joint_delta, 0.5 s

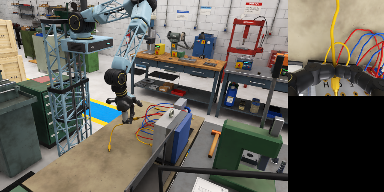R joints 7 70 -42 108 -91 -60 -23, 572 -306 200, 19 30 -94, -14 95 28, 0, tips 0 -14 159, 30 113 166, 0 7 161, -30 113 166. Torso joints 878. Base. Camera 925 -1160 746, -29 87 -40, 94 34 5

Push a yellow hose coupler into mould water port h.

R502555558442586546663501t500504498i500501499m500494497r500501499 B500500500
